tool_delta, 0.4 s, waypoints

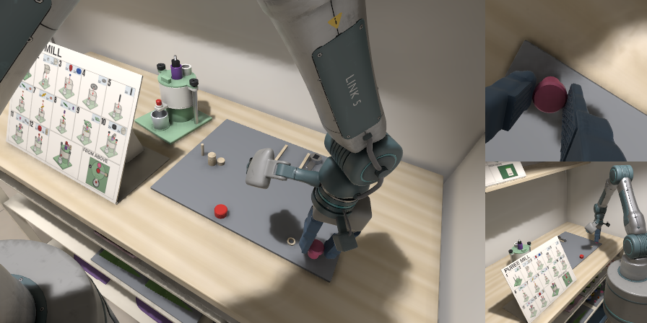R 158 486 299, -6 100 2, -97 -7 22, 31. Base. Camera 546, 4 68 73, 100 -6 0

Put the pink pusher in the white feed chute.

R460542453500500501498 B500500500
